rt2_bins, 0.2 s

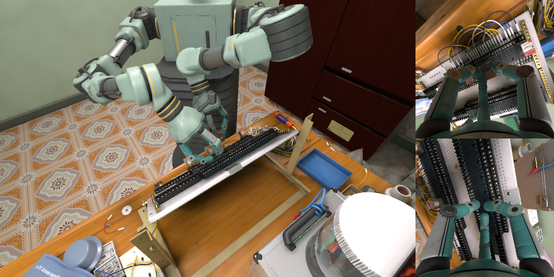R 521 144 207, 8 61 -79, 99 3 13, 15, tips 0 -19 147, 11 0 142, -15 8 145. L 377 126 124, 37 35 -86, -69 72 0, 12, tips 0 22 145, 4 -9 142, -6 -9 142. Camera 846 217 631, -65 -18 -74, -19 98 -7

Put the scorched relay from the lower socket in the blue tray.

0 127 127 138 128 128 128 169 128 128 128 132 134 131 128 128 128 126 126 149 123 124 134 198 128 128 128 128 128 128 128 128 128
